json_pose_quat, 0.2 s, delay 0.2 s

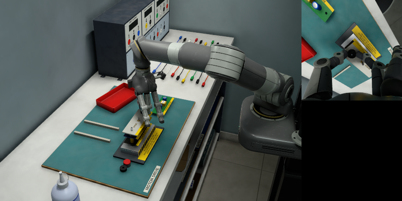R 567 57 151, 0 0 -100, -62 79 0, 22, tips 0 -24 175, 30 119 162, 0 22 178, -30 120 161. Base. Camera 207 1214 992, 23 -80 -55, -96 -27 -1
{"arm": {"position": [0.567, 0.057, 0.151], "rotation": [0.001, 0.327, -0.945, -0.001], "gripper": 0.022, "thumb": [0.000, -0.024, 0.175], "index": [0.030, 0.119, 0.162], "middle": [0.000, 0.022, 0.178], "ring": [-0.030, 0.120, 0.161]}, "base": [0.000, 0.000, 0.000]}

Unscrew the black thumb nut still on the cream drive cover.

{"arm": {"position": [0.567, 0.057, 0.152], "rotation": [0.001, 0.472, -0.882, -0.001], "gripper": 0.007, "thumb": [0.000, -0.004, 0.167], "index": [0.030, 0.107, 0.170], "middle": [0.000, -0.009, 0.163], "ring": [-0.030, 0.107, 0.169]}}
